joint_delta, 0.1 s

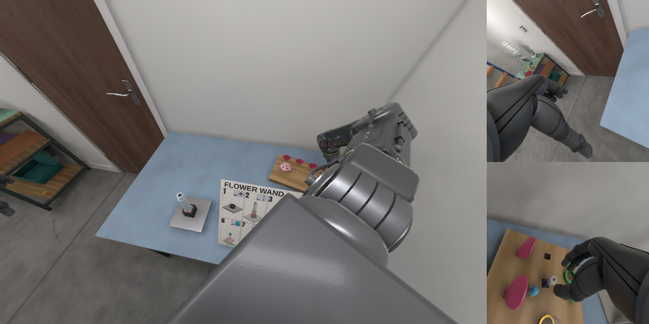R joints 5 85 -63 60 -79 71 -23, 118 -664 89, 0 1 -100, -99 11 0, 30, tips 13 18 105, 20 61 105, 5 61 105, -9 34 56, -18 32 50. L joints 114 49 -110 105 73 -65 61, 575 196 425, 0 0 -100, -100 0 0, 81, tips 13 10 103, 18 -89 104, 3 -90 105, -11 -90 102, -24 -88 86. Torso joints 838. Base. Head -44 51. Camera 107 -55 742, 44 -43 -78, -70 -72 0

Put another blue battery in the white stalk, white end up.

R503489501486494503503500t500499500m500500500r500500500l500500500 B500500500
